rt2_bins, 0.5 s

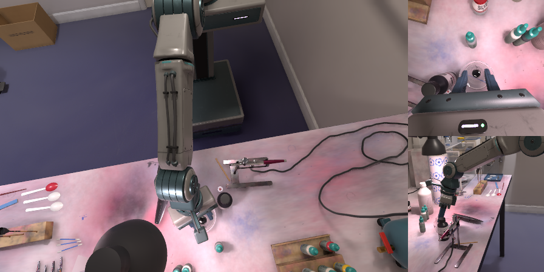R 823 -127 59, 32 13 -94, 34 -94 -1, 38. Camera 843 -93 697, -39 2 -92, 17 98 -5

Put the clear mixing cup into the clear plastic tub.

0 128 128 114 128 128 128 153
